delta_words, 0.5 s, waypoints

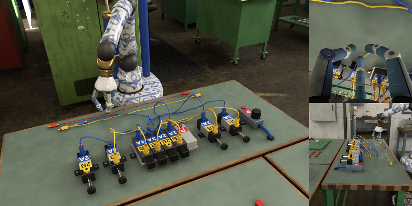R -231 598 919, -11 98 -19, 99 10 -7, 22, tips 0 -19 147, 16 10 146, -16 9 147. Base. Camera 701, -2 53 85, 100 3 0

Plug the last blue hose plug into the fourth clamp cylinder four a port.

R left 72 down 33 away 65 tipaway 3 ccw 16 tipleft 32t500500500i500500500m500500500 B500500500
